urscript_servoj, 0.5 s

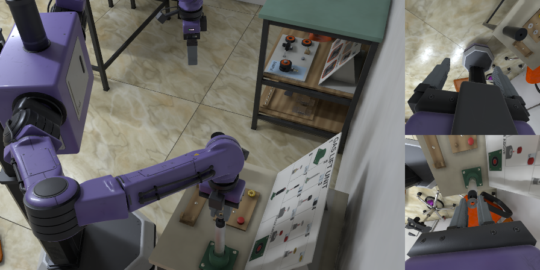R joints 131 65 46 101 75 98 -66, 497 -366 253, 0 0 -100, 90 -43 0, 23. L joints 162 18 26 109 -6 -75 55, 449 163 351, 0 0 -100, 0 -100 0, 94. Torso joints 750. Base. Camera 429 -909 1106, 3 68 -73, 100 -6 -1
servoj([2.2802, 1.1313, 0.8088, 1.7571, 1.3130, 1.7099, -1.1531]) # right
rq_move(193) # right
servoj([2.8275, 0.3176, 0.4530, 1.9109, -0.0971, -1.3134, 0.9541]) # left
rq_move(0) # left
set_torso([0.750])
set_base([0.000, 0.000, 0.0000])

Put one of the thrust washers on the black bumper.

servoj([2.2518, 1.1334, 0.8062, 1.7604, 1.3131, 1.6720, -1.1336]) # right
rq_move(254) # right
set_base([0.000, 0.000, -0.0001])
